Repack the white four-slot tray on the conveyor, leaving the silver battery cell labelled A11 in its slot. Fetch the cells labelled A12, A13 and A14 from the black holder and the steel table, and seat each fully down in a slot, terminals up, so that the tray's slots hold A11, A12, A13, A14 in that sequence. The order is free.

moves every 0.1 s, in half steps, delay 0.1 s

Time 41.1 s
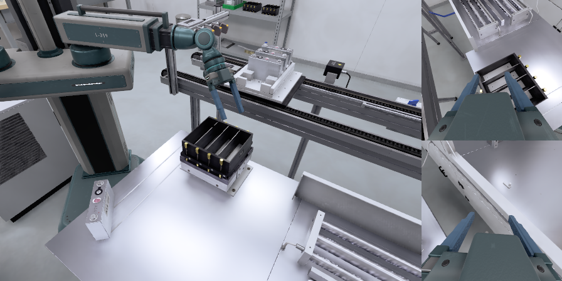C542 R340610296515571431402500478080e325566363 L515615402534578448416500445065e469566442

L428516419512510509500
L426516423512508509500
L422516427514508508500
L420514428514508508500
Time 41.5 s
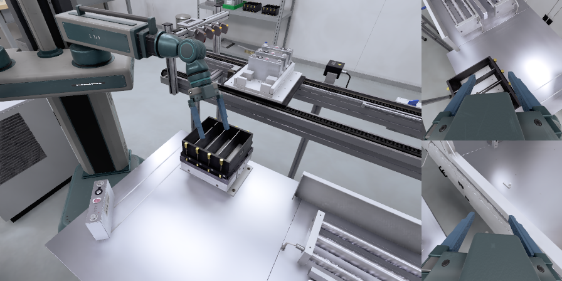C542 R340610296515571431402500478080e325566363 L499619385526585455413501451076e460566426

L416512433511508507500
L411512438511510507500
L407512443514510508500
L406510445513508506500
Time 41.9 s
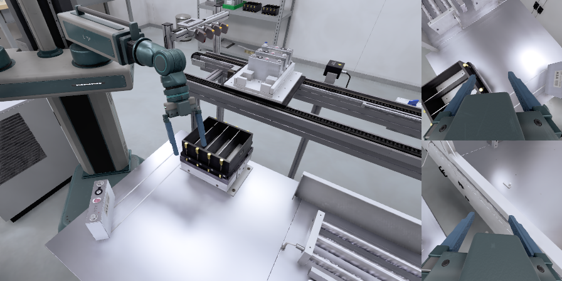C542 R340610296515571431402500478080e325566363 L480622371519590462410501456076e449566412

L402508450511508507500
L401508455511510507500
L399508461513512506500
L397506465513510506500
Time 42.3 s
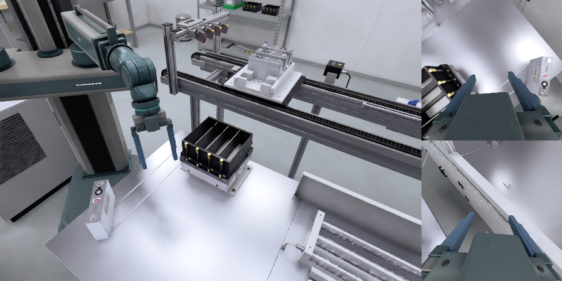C542 R340610296515571431402500478080e325566363 L459625360513594470407501463076e436566401

L396506467510510506500
L394504468510512506500
L394502471510512506500
L396502475507512505500
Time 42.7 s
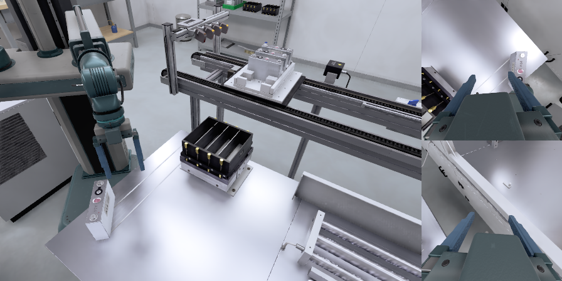C542 R340610296515571431402500478080e325566363 L436626353508597477405501470076e421566392

L407500479504512502500
L421498483501512502500
L439498486501510502500
L457498490
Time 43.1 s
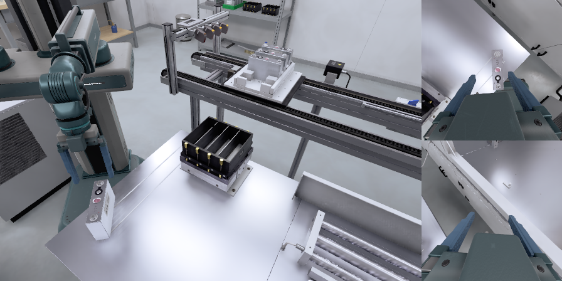C542 R340610296515571431402500478080e325566363 L419627349506598479403501478076e409566388

L478496494
L493496500498502501500
hold
hold
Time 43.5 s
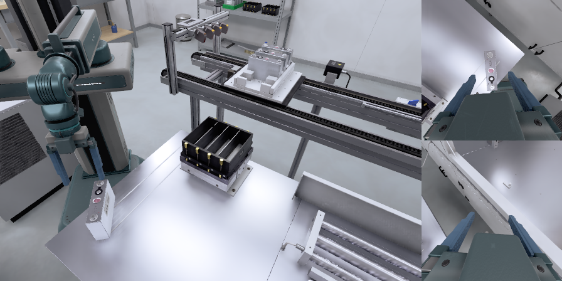C542 R340610296516571431402500478080e325566363 L416627348505597478402500479076e408566387

L501498502
R500508500e499510498 L501508502e502510499
R500524500e499526498 L501524502e501526497
R499540503e501540497 L498540501e501540497
R499550503e501544497 L498550501e501544495
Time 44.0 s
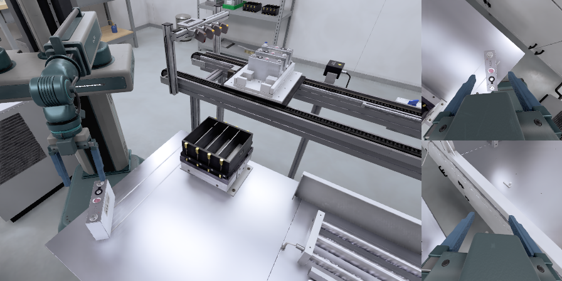C542 R340614295516571431402500478080e325570362 L416630348505597478402500479076e408570387

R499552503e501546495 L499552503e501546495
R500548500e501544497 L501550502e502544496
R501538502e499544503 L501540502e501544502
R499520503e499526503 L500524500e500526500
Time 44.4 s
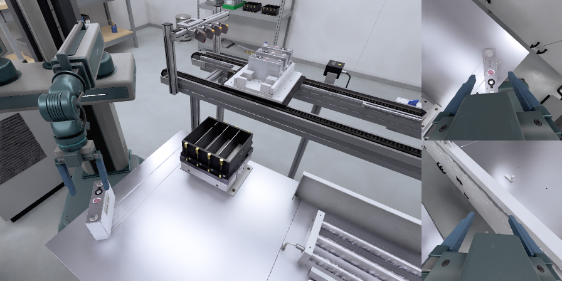C542 R340624295515571432402500478080e325580362 L416641348505598479402500479076e408580387

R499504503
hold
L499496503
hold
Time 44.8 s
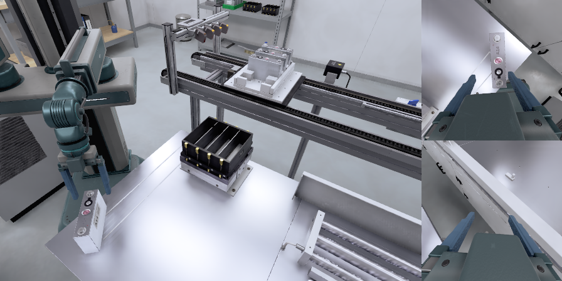C542 R340626296515571431402500478080e325581363 L416643348505597478402500479076e408581387

hold
L497498490
L493498479500502500500
L487498466
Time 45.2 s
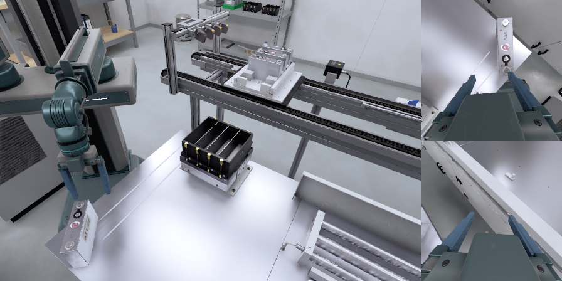C542 R340626296515571431402500478080e325581363 L416643347505597478402500479076e407581385

L485498458500504500500
L487498461
L490498471500504500500
L493496483
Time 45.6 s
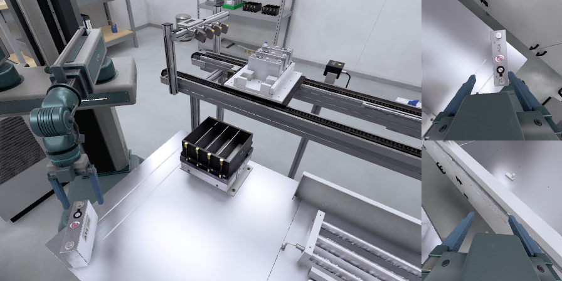C542 R340626295515571431402500478080e325581363 L413643339504598478402500481076e406581377

hold
hold
L494498485
L486498467
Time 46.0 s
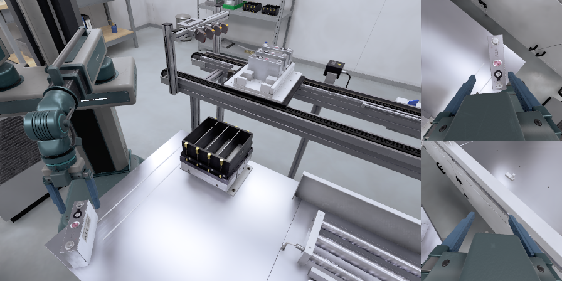C542 R340626296515571431402500478080e325581363 L412643337504597478402500482076e405581375

L485498462
L488496470
L493496483
L497496495
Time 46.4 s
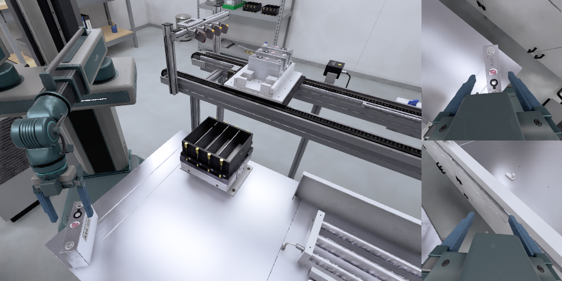C542 R340626295515571431402500478080e325581363 L410643330504598478402500482076e404581369

hold
hold
R499502503 L499502503
R499514503e500516500 L501514502e502516499
R500532500e501532497 L500532500e502532499
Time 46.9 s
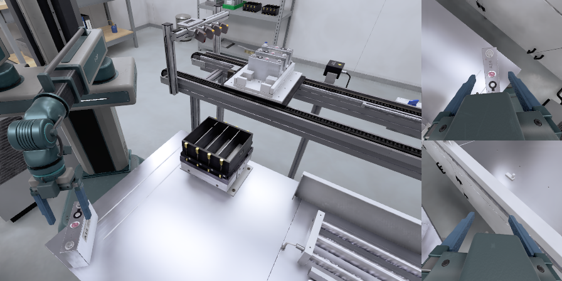C542 R340627296516571431402500478080e325583363 L409643329504598478402500482076e404583368

R500546500e500544496 L500546500e501544497
R500550500e500546496 L499550503e501546497
R499546503e501544497 L499546503e502544499
R499536503e499540503 L499538503e501540502
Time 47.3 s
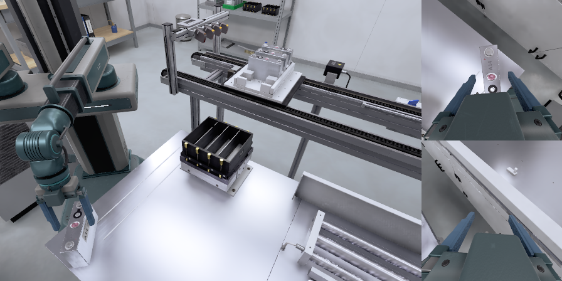C542 R340636295515571432402500478080e325593362 L409653329504598479402500482076e404593368

R499520503e499524503 L500520500e501524502
hold
hold
L499496503
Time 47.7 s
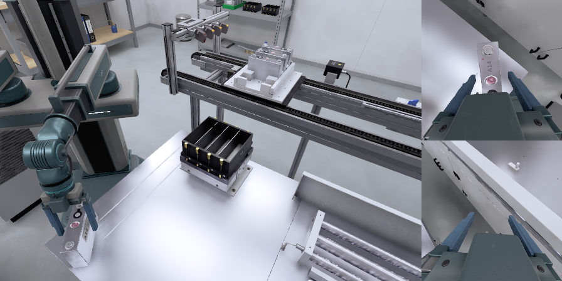C542 R340641296515571431402500478080e325596363 L409657329504597478402500482076e404596368

hold
L499498503500500500460
L501498502500500500460
L502498503500498500460
hold
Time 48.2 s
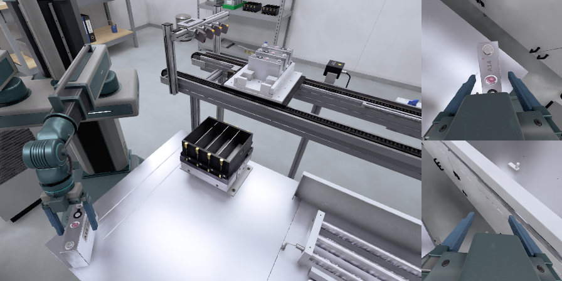C542 R340640296515571431402500478080e325596363 L410657329504598478402500482069e404596368

L499496503500500500460
L498496501500500500460
L501496502500500500490
L501496502500500500490
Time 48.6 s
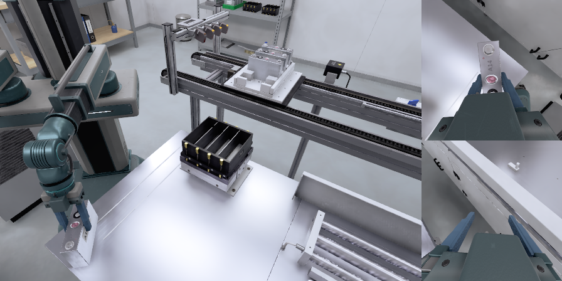C542 R340640296515571431402500478080e325596363 L410657329504598478402500482040e404596369

L501496502500500500490
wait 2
R501496502
R501490502 L500490500
R499480503e500482500 L498480501e500482500
R499468503e500472500 L498468504e501472502
R499458503e500462500 L499450505e500462507
R499450503e500456500 L499442503e500456507
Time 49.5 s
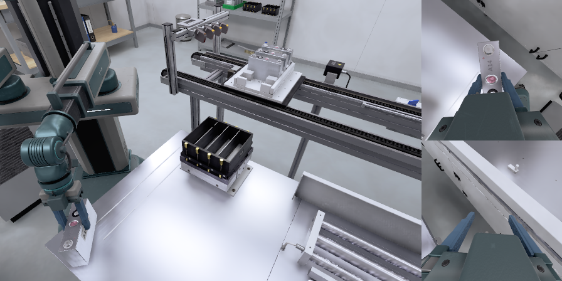C542 R340636295515571431402500478080e325590363 L410653329504598479402500482040e404590369

R499442503e499454503 L499436503e500454507
R498438501e499456505 L499432503e501456509
R498440501e498456504 L499432503e500456507
R499446503e500456500 L499434503503500501500e500456504
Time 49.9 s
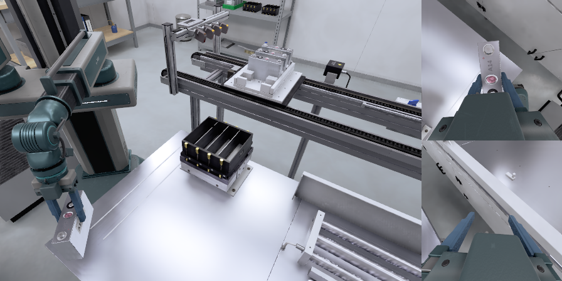C542 R340625295516570430402500478080e325580363 L410642330504597477402500482040e403580370

R499448503e502456499 L499436503e501456502
R499444503e500456500 L499434503e501456502
R499444503e500456500 L499434503e501456502
R499446503e500456500 L499434503e500456500
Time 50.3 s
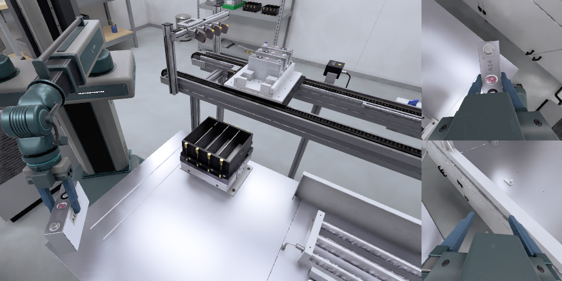C542 R340615295516569430402500478080e325570364 L410632329504597476402500482040e404570370

R501448502e501456497 L499436503e500456500
R501444502e500456500 L499434503e500456500
R499446503e500456500 L499434503e500456500
R498446504e500456500 L499434503e501456502
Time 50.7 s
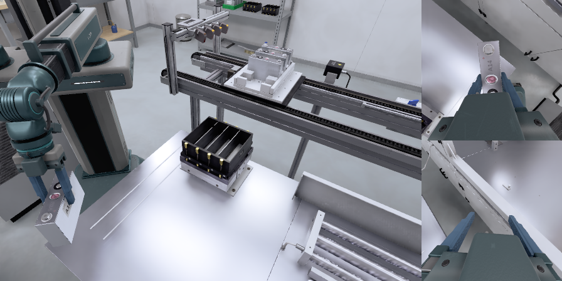C542 R340605295516570430402500478080e325560364 L410622329504597476402500482040e404560370

R498446501e500456500 L499434503e500456500
R499444503e500456500 L499434503e500456500
R499446503e500456500 L499436503e500456500
R499446503e500456500 L499434503e500456500
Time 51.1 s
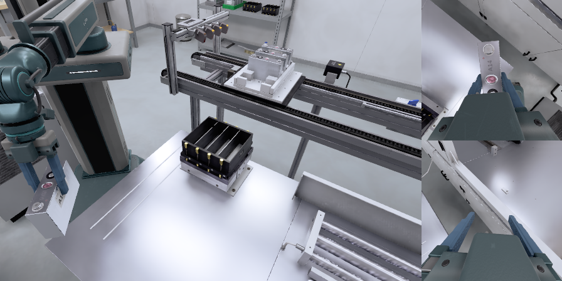C542 R340595295516570430402500478080e325550364 L410612329504597476402500482040e404550370

R499448503e501456497 L499438503e500456500
R499456503e501456495 L499446503e501456495
R499468503e502464492 L499456503e501464495
R500480500 L499474503
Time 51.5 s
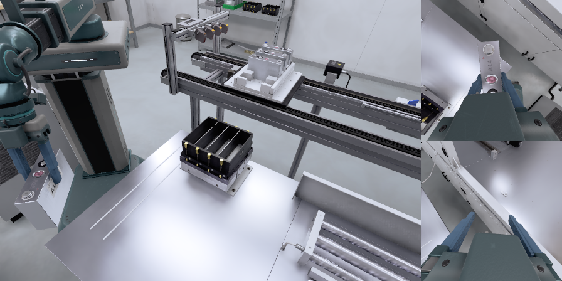C542 R340586296515571431402500478080e325541363 L410603329504597478402500482040e404541369

hold
R499500503
hold
L499494503
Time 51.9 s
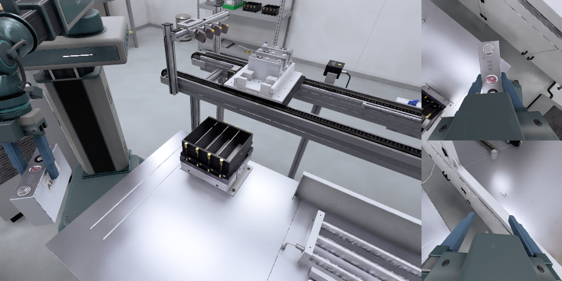C542 R340585295515571432402500478080e325540362 L410601329504597478402500482040e404540369

hold
L504494507
L522494518500496500500
L541494532500492500500
L561494546500488500500
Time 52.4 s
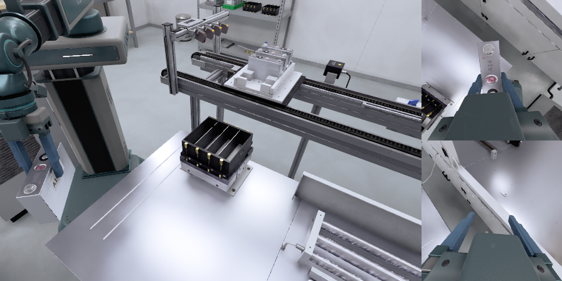C542 R340585295515571432402500478080e325540362 L414601332505597478402500479040e407540372

L576494556500486500500
L583494561500486500500
L585494564500486500500
L586494566502484499500
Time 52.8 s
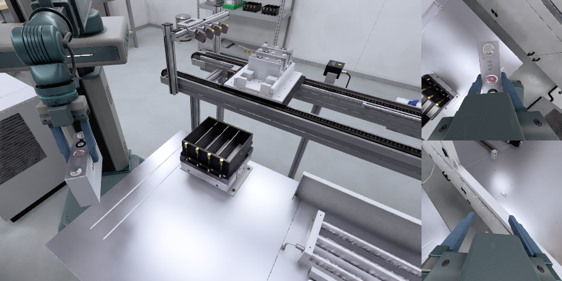C542 R340585295515571432402500478080e325540362 L432601344506597479405499469040e419540383

L586494566502486499500
L584494567499486498500
L583494568499486498500
L581494569502486499500
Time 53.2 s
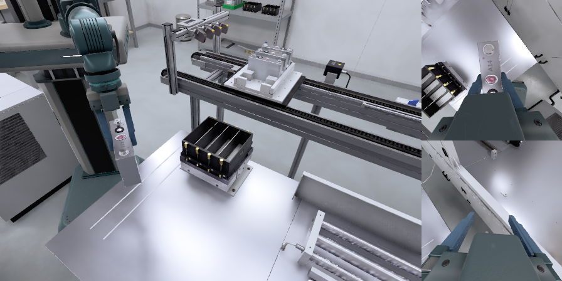C542 R340585295515571432402500478080e325540362 L451601358509597479409500459040e432540394

L579494570502488499500
L578494573500488500500
L578494575500486500500
L576494576502486499500
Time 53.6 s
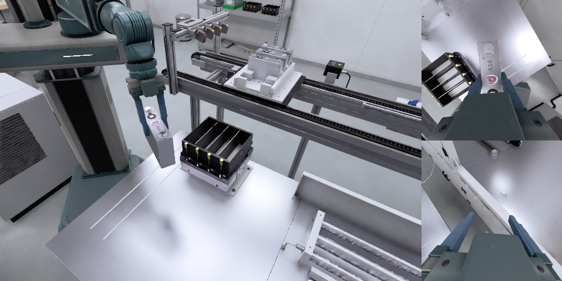C542 R340585295515571432402500478080e325540362 L468601374510597480413499451040e444540405

L574494577502488499500
L573494578502488499500
L571494579500488500500
L567494581500488500500
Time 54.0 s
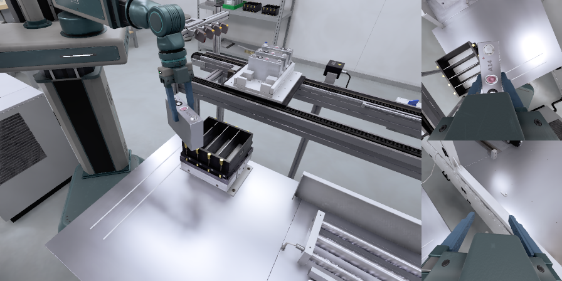C542 R340585295515571432402500478080e325540362 L484601390512598482418499443040e456540417

L567494584502488499500
L565494585502488499500
L563494586502488499500
L561494587500486500500
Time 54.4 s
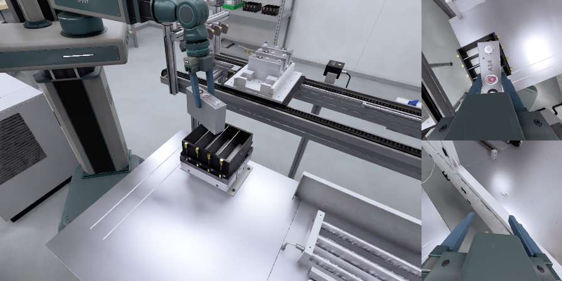C542 R340585295515571432402500478080e325540362 L499601408514598483423500436040e467540430

L560494588500486500500
L560494588502486499500
L558494589502488499500
L556494590500488500500
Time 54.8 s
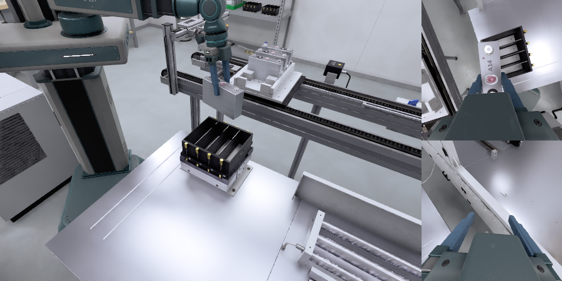C542 R340585295515571432402500478080e325540362 L513601427515598485430500429040e478540443

L554494591500486500500
L554492591502484499500
L554492591502486499500
L554492591502486499500
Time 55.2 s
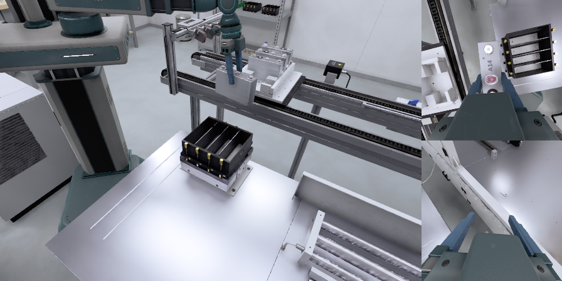C542 R340585296515571432402500478080e325540362 L525601446517598486438500422040e489540458

L553494592500484500500
L553492592500484500500
L553492592500488500500
L553492592502492499500
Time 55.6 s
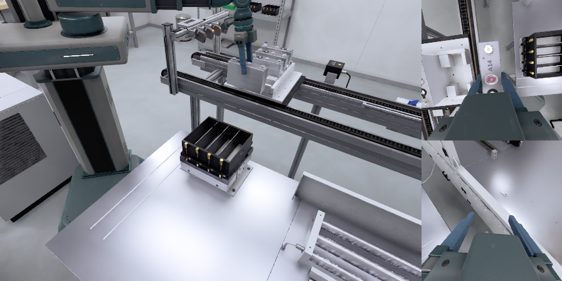C542 R340585296515571432402500478080e325540362 L537601466518598488446499416040e500540473

L550494587
L544492576
L534492563
L524492546
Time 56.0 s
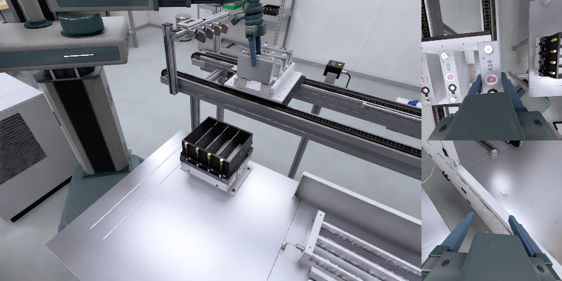C542 R340585296515571432402500478080e325540362 L548601483519598489448500415040e510540486

L514492529
L505492513
hold
L496492500
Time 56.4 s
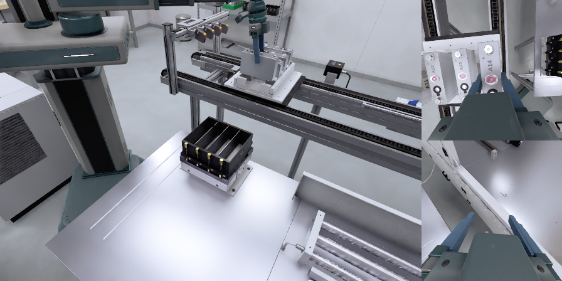C542 R340585296515571432402500478080e325540362 L550601487519598489448500415040e512540489

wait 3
L496494500
R497502502
R497504502e501508502 L497496502
R497506502e501510502 L497498502e503510501
R497508502e501512502 L497500502e499512503
R497510502e501514502 L496502500e502514499
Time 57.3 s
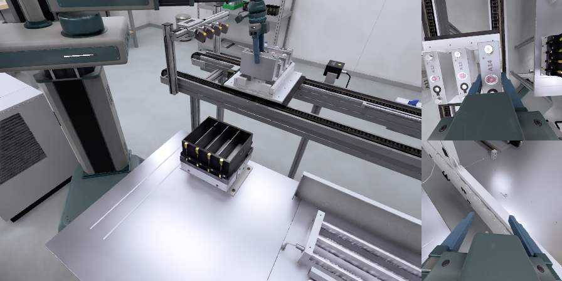C542 R340585296515571432402500478080e325540362 L550602487519598489448500415040e513540489

R497510499e501512502 L497502499e502512499
R497508499e500512500 L497500499e501512502
R497512499e500516500 L498504501e503516501
R497512499e501516502 L498504501e499516503
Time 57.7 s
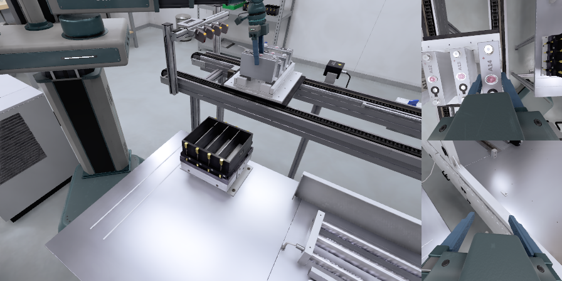C542 R340587296515571432402500478080e325542362 L550604487519598489448500415040e513542489

R497510499e501514502 L496502500e503514501
R496512500e501514502 L496504500e497514502
R497512502e501514502 L496504500e503514501
R498512501e501516502 L497504502e499516503
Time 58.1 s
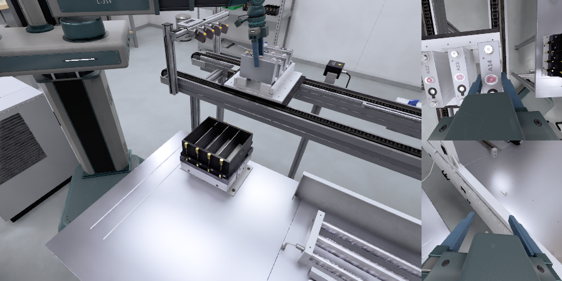C542 R340589296515571432402500478080e325544362 L550606487519598489448500415040e512544489

R498512501e501516502 L497504502e503516501
R497514499e501516502 L498506501e499516503
R496514500e501516502 L497506499e502516499
R496514500e499516503 L496506500e502516499
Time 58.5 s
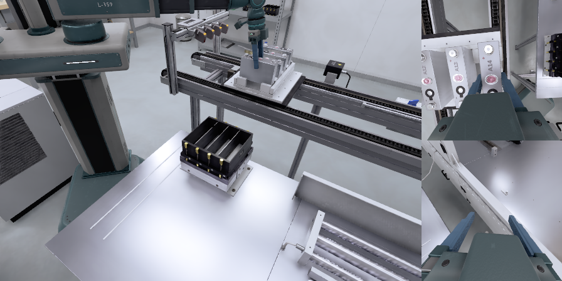C542 R340591296515571432402500478080e325547362 L550608487519598489448500415040e513547489

R497510502e499514503 L496502500e498514501
R497512499e501516502 L497504502e503516501
R497514499e501516502 L498506501e499516503
R497512499e501516502 L497504499e503516501
